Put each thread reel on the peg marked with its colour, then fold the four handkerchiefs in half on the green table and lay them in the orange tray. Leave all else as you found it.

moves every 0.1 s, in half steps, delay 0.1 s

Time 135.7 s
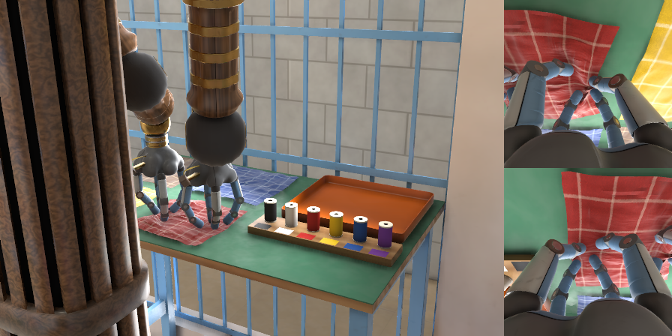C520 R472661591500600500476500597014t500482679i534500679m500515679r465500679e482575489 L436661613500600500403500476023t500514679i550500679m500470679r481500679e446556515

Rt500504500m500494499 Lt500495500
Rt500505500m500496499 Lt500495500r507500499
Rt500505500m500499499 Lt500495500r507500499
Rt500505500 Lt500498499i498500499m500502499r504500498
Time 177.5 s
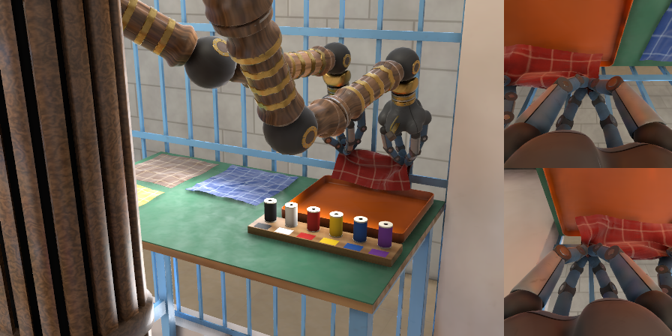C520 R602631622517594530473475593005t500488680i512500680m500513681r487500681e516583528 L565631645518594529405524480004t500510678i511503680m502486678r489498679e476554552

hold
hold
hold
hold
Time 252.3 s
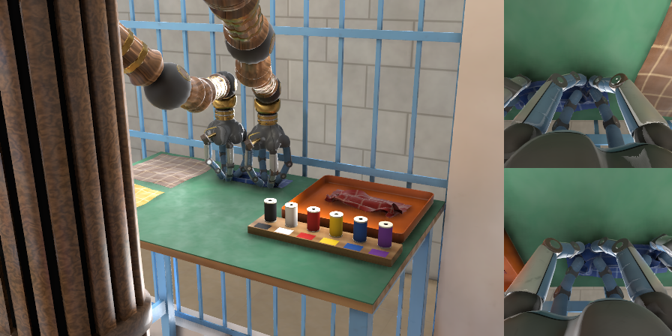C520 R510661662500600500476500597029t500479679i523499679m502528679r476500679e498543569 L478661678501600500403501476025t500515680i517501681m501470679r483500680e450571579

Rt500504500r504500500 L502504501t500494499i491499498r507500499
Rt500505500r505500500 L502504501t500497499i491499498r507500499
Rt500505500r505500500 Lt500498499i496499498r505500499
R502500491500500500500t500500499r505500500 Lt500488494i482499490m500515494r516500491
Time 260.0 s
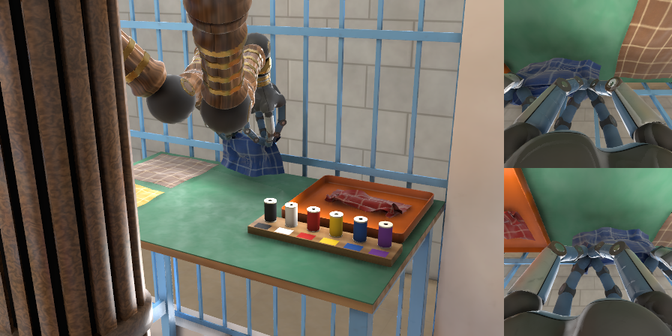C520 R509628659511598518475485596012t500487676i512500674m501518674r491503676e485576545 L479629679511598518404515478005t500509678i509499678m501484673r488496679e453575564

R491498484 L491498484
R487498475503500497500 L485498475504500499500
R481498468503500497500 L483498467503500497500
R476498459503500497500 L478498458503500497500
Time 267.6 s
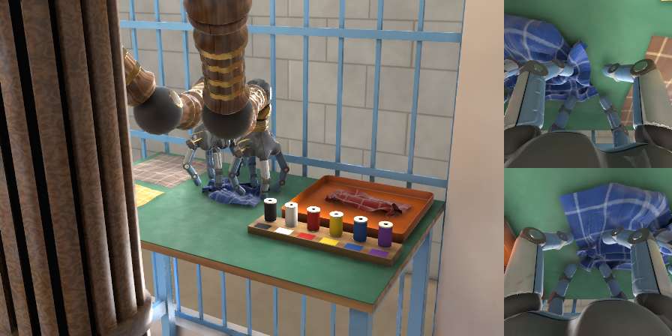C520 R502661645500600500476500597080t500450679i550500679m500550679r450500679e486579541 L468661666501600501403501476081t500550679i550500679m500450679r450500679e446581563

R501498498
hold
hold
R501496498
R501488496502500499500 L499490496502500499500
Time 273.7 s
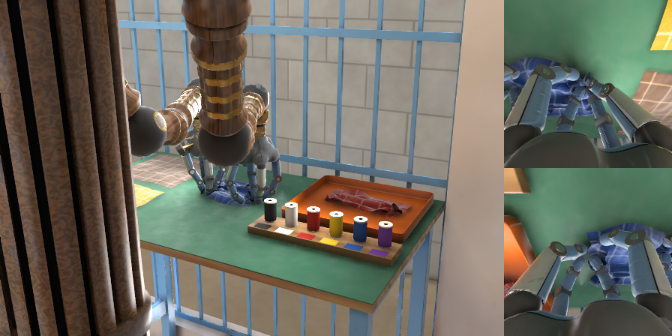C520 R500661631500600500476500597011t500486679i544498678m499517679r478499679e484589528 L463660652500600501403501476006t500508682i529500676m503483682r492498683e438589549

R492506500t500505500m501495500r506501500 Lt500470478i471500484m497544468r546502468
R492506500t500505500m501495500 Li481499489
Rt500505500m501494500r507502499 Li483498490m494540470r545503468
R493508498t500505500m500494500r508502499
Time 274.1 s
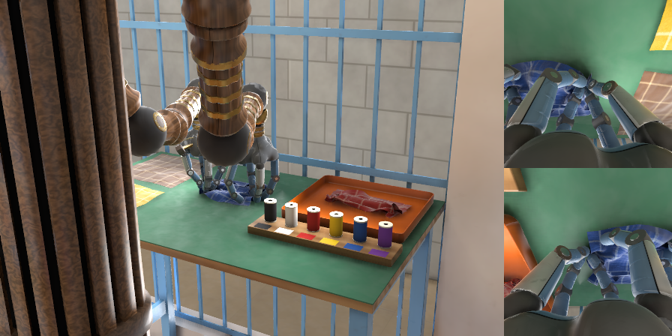C520 R500661631501600501476500597000t500492679i545499679m500511679r482498680e484589528 L463661652500600501403500476000t500507680i519503671m507487680r494496682e438589549

Rt500506501m500493500r507502499
Rm501493501r507502499
Rt500505499m501492499r508501498
Rr510500498
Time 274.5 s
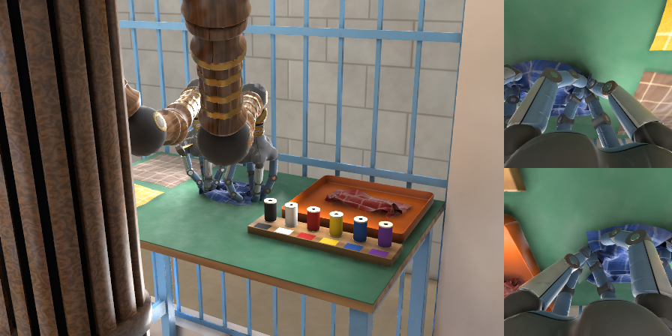C520 R499660632501600501476499597000t500493682i546500679m499507682r484499682e484588528 L463661652500600501403501476000t500507680i519503671m507487680r494496682e438589550

Rm501494498r511501499
R496512495r513501499
Ri499500500m500494498r513501497
Rt500518491i484500495m500479488r523502485
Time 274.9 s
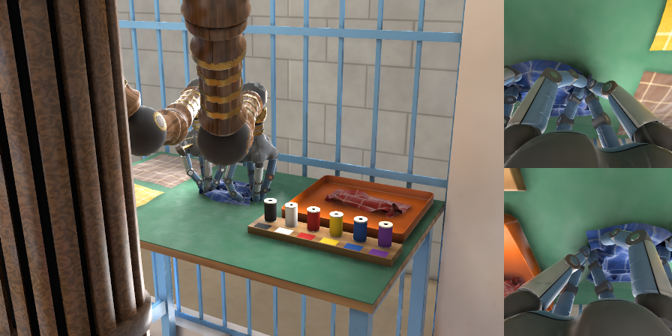C520 R499660632501600501476499597000t500492683i546500679m500508683r487498684e484588528 L463661652500600501403501476000t500507680i519503671m507487680r494496682e438589550

Rt500528484i471500488m500465477r535502473
Rt500536478i466500484m499457469r544502464
Ri478500489r546501467
Ri491500496m498458469r546501469
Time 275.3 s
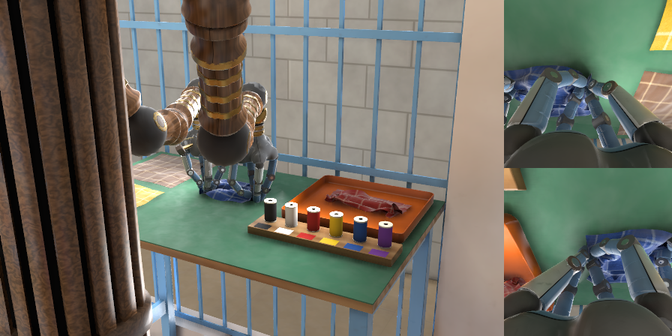C520 R500660632501600501476499597000t500492683i518500668m502504681r489499682e484589528 L463661652500600501403500476000t500507680i519503671m507487680r494496682e438589550

hold
Rr547501468
hold
hold
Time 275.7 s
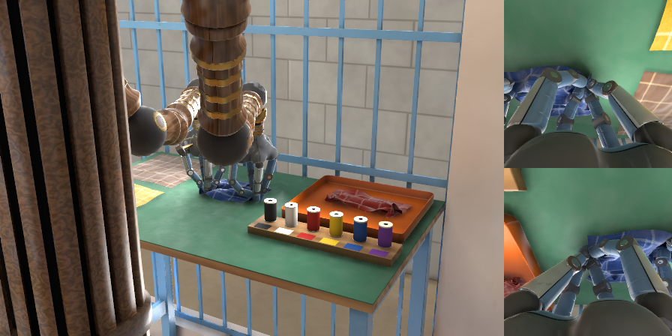C520 R500660632501600501476499597000t500492683i518500668m503504681r490499684e484589528 L463661652500600501403501476000t500507680i519503671m507487680r494496682e438589550

R496508495 L499502496
R496502495r547501466 L499498496
R497500497 Lt500472480
hold
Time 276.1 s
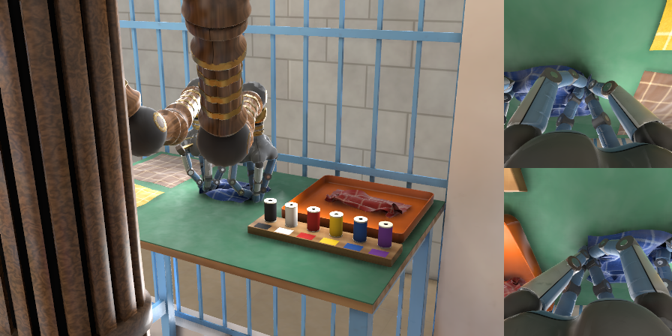C520 R499660632501600500476500597000t500492683i518500668m503504681r490500684e484589527 L463661652500600501403500476000t500507680i519503671m507487680r494495682e438590549

hold
hold
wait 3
R499498498 L499496498502500499500
R499494498504500499500 L500492500503500497500
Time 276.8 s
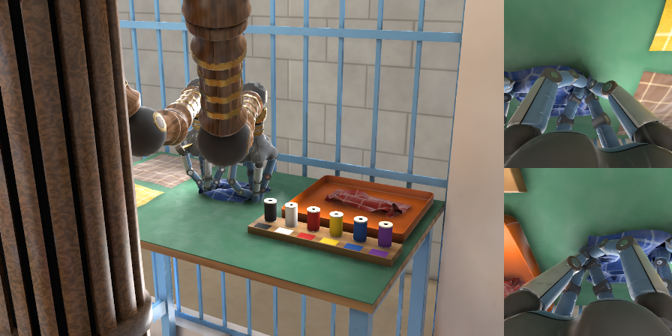C520 R499660631500600500476500597000t500492683i518500668m503504681r490500684e484589527 L463660651500600501403500476000t500507680i519503671m507487680r494495682e438590549

R499488498507500496500 L500490500505500496500
R499486498507500496500 L500486500507500496500
R502484499509500495500 L498484501509500495500
R502482501509500495500 L499482502509500494500
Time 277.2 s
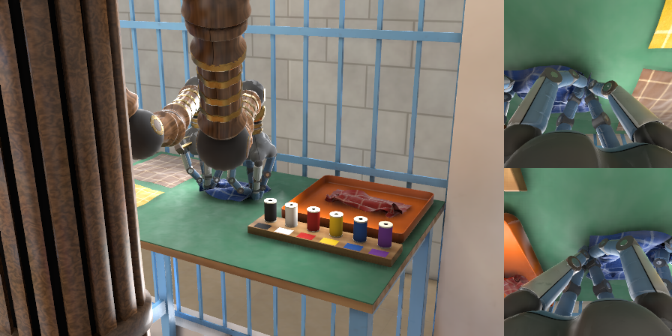C520 R499658632503600505476496597000t500492683i518500668m503504681r490500684e483591524 L463658652503600505403504476000t500507680i519503671m507488680r495495682e436591546

R502480501511500493500 L499480504511500493500
R502478501511500493500 L501478504512500492500
R502478501511500493500 L499478504512500492500
R502478501512500492500 L499478504511500493500e493504489
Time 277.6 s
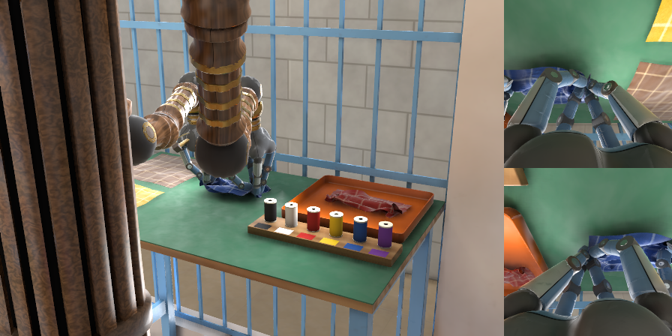C520 R500653633508599513476489596000t500492683i518500668m503504681r490500684e483593520 L463653654508599514403511477000t500507680i519503671m507488680r495495682e431594543

R502484499509500494500 L497482505509500495500
R502488499507500496500 L501486502507500496500
R500492500 L498492501
R499498498
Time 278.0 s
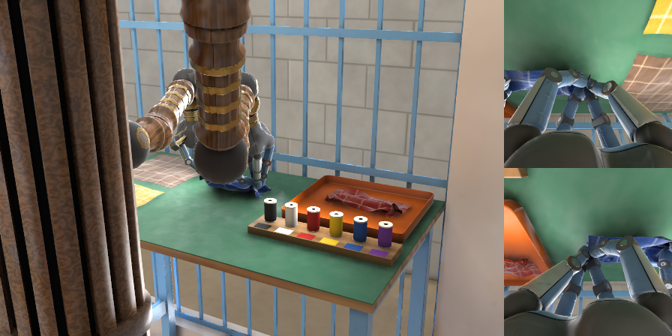C520 R501650634512597520475484595000t500492683i518500668m503504681r490500684e483594516 L463650655512597520404516478000t500507680i519503671m508488680r495495681e430595541

hold
hold
hold
R502494499 L502492499
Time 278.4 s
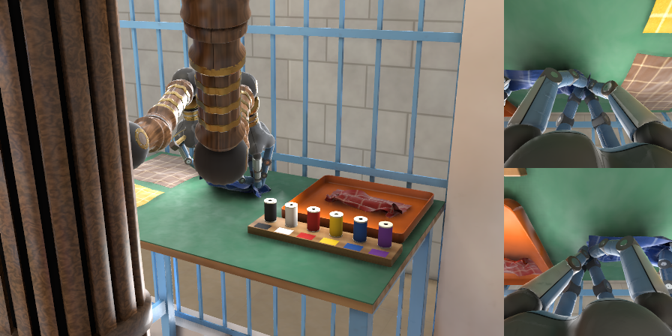C520 R501650634512597519475484596000t500492683i518500668m503504681r490500684e483594516 L463650655512597519404516478000t500507680i519503671m508488680r495495682e430595541

R503486503502500499500e492496510 L505486503502500499500
R506480509503500497500 L506482509504500499500
R507474511503500497500 L508476512503500497500
R509468516505500496500 L508468514505500496500
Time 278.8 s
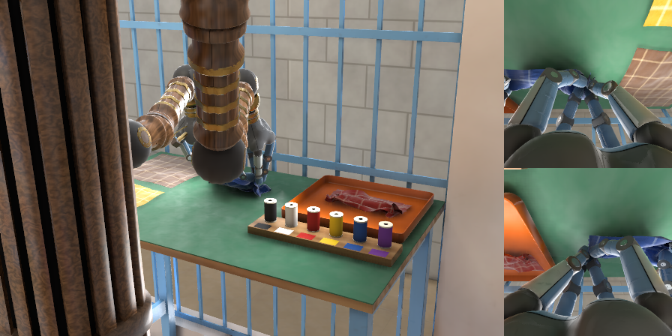C520 R502646636513597521475483595000t500492683i518500668m503504681r490500684e482594518 L465646657513597521404518478000t500507680i519503671m508488680r495495681e432594542

R511462518505500496500 L511462518505498496500
R511460518505500496500 L513460519505500496500
R511462518505500496500 L513460519506500498500e528484513
R511462518505500496500 L512462520506500498500e528484511
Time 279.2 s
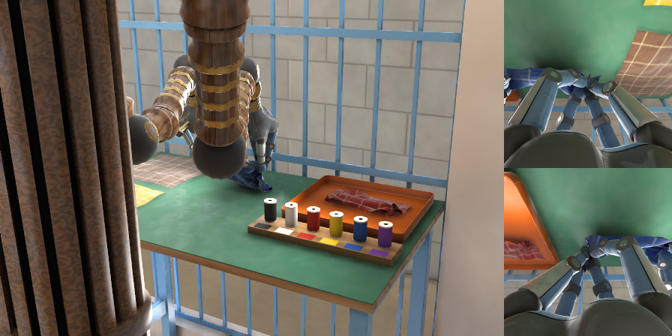C520 R505638640515596525474480594000t500492683i518500668m503504681r490500684e482592521 L467638662515596525404521479000t500507680i519504671m508488680r495495681e436591544

R512460520505500496500 L513460519507500496500e525484514
R512462520505500496500 L512462520e523484515
R513464519506500498500 L514464521505500496500e526482518
R516464521506500498500 L515466523505500496500
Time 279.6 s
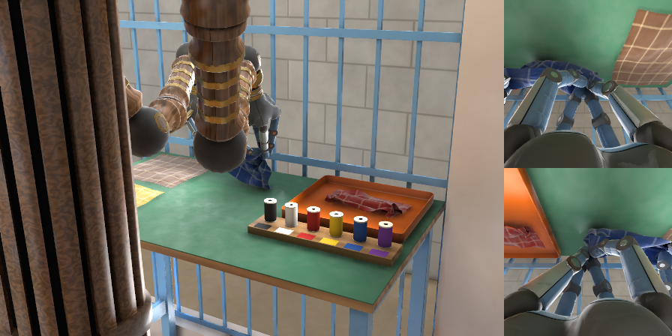C520 R507630645517594529474476594000t500492683i518500668m503504681r490500684e482590525 L470630668518594529405524480000t500507680i519504671m508488680r495495681e441588547

R516466522503500497500 L515466523506500498500
R515468525503500497500 L516466522504500499500
R515468525 L517468524503500497500
R515468525504500499500 L518468526503500497500
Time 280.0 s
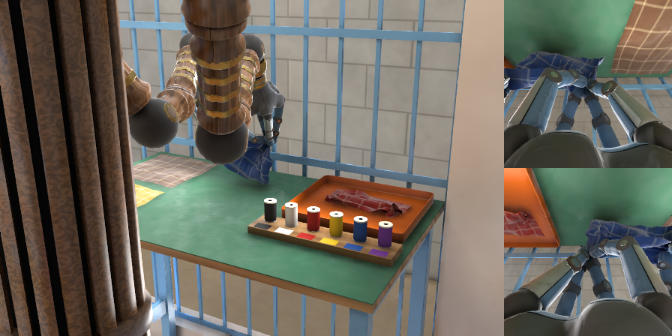C520 R512622652519593531474474593000t500492683i518500668m503504681r490500684e483587530 L474622674519593531405526481000t500507680i519504671m508488680r495495681e446584552

R518470526 L518468526504500499500
R518468526503500497500 L517468524504498499500
R517468524 L517470524504498499500
R515468525504500499500 L515468525503500497500e526472526
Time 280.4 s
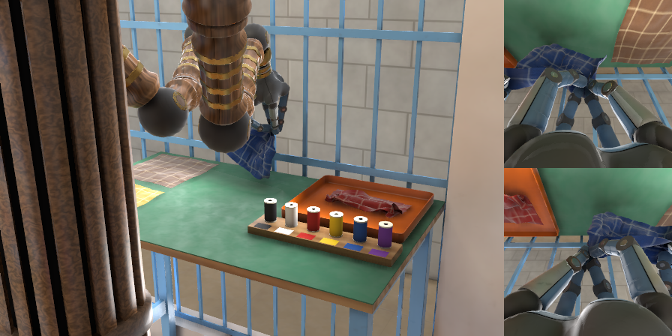C520 R515616658520592533473473592000t500492683i518500668m503504681r490500684e484583536 L478616680520592533406527480000t500507680i519504671m508488680r495495681e451579557

R517470524504500499500 L515468525503500497500
R516472521503500497500 L514472521504500499500
R511478518 L513478517e503490526
R508482512 L509482512502500499500e494498524
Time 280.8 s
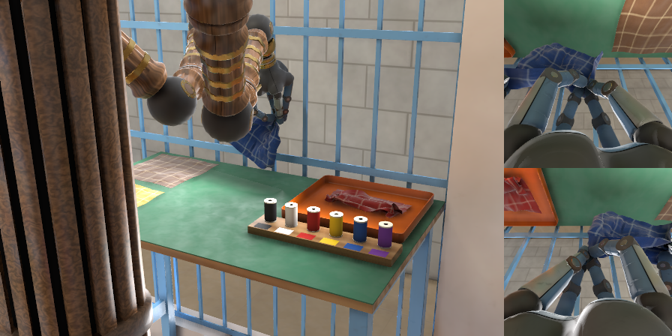C520 R518610663521592534473472592000t500492683i518500668m503504681r490500684e485579541 L481610686521592534406528481000t500507680i519504671m508488680r495495681e454575562

R506486507502500499500 L504488507e491502519
R503492503 L502494501
R500496500 L499496498502500499500
hold
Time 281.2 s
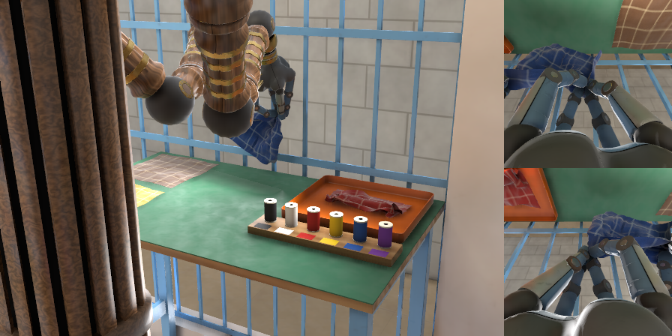C520 R519609665521591535473471592000t500492683i518500668m503504681r490500684e486578543 L482609687521591535406529481000t500507680i519504671m508488680r495495681e453576563

R499498496
hold
hold
hold
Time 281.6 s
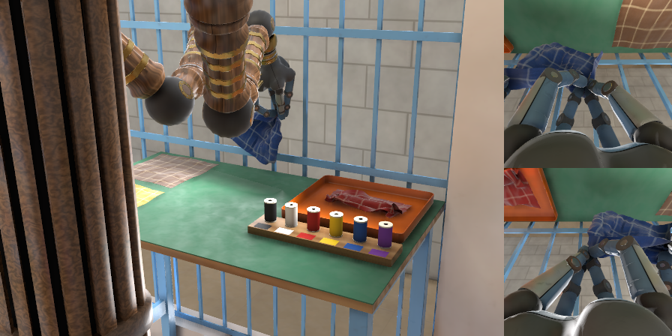C520 R519609665521591535473471592000t500492683i518500668m503504681r490500684e486578542 L482609687521591535406529481000t500507680i519504671m508488680r495495681e453576563

L499498498
hold
hold
hold
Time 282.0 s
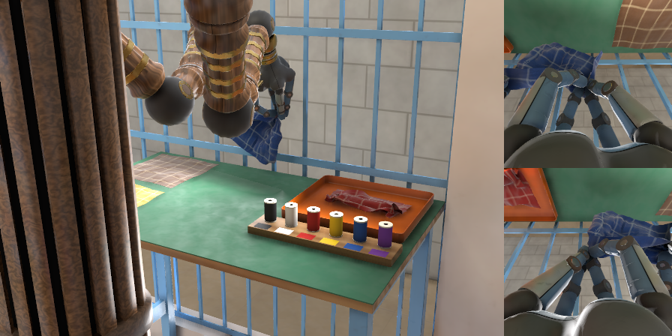C520 R519609665521591535473471592000t500492683i518500668m503504681r490500684e486578542 L482609687521591535406529481000t500507680i519504671m508488680r495495681e453576563

R502504501 L502504501
R504510505 L504510505
R506516509 L506516509
R509522510 L509522512
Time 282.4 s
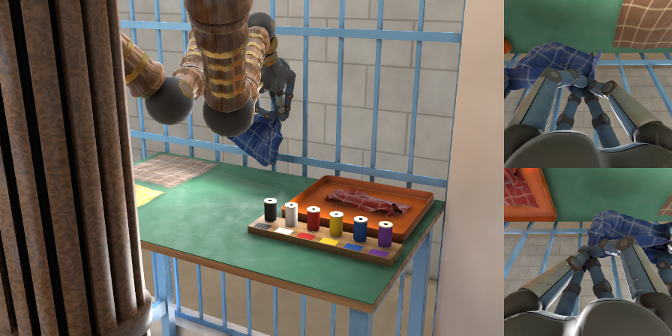C520 R520611666521591535473471592000t500492683i518500668m503504681r490500684e486577543 L483611689521591535406529481000t500507680i519504671m508488680r495495681e452576564

R508530508 L506530509
R505534505 L504532505
R499534498 L499534498
R495532491 L495532491
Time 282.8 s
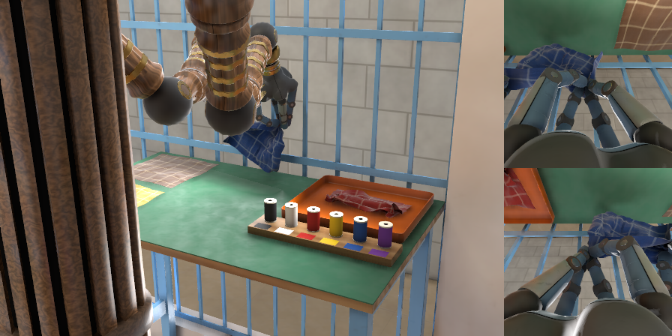C520 R521619668521591535473471592000t500492683i518500668m503504681r490500684e487578543 L484619690521591535406529481000t500507680i519504671m508488680r495495681e451577565

R491530482500500500500 L490530480500500500500
R487528475 L485528475498500501500e490512486
R484528471499500502500 L484528473e490512486
R484528471497500503500 L486528471496500501500
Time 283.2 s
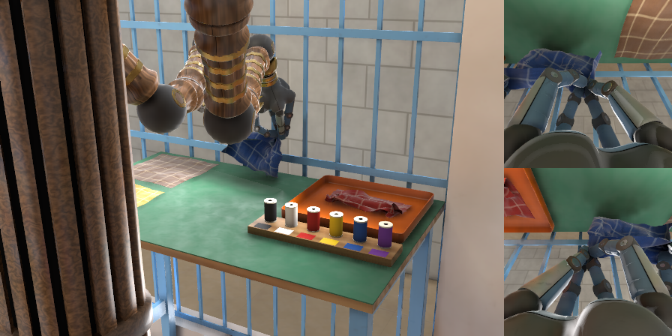C520 R518626663520592534473472592000t500492683i518500668m503504681r490500684e486582538 L481626686521592534406528481000t500507680i519504671m508488680r495495681e447581561

R484526473497500503500 L484528471497500503500
R484526471495500504500 L484528471495500504500
R484526471495500504500 L482526472495500504500
R484526471494500502500 L484524471495500504500
